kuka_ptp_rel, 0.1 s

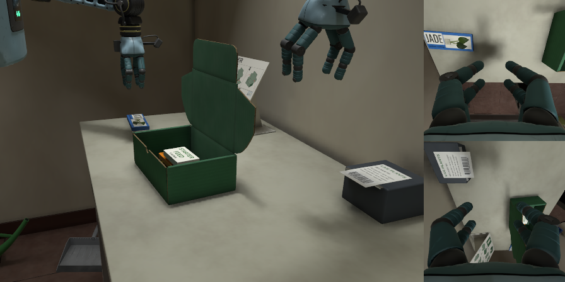R joints 90 28 -77 48 90 -97 -159, 624 -228 282, -2 16 -99, -100 0 2, 72, tips 19 -43 131, 19 44 131, -19 44 131, -19 -43 132. L joints 94 82 -104 124 -96 81 -47, 387 320 176, 0 0 -100, 0 -100 0, 34, tips 19 26 131, 19 -25 131, -19 -25 131, -19 26 131. Torso joints 744. Base. Camera 195 -821 391, 34 88 -33, 93 -36 1

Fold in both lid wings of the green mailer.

R: PTP_REL {A1 -0.01, A2 -0.23, A3 -0.03, A4 -0.66, A5 -0.01, A6 0.03, A7 -0.43}
R: GRIP(71.2)
L: PTP_REL {A1 -0.01, A2 -0.32, A3 0.00, A4 -0.14, A5 0.03, A6 0.04, A7 0.17}
SET_base({forward -20.9, left 3.6, turn_left 1.15})
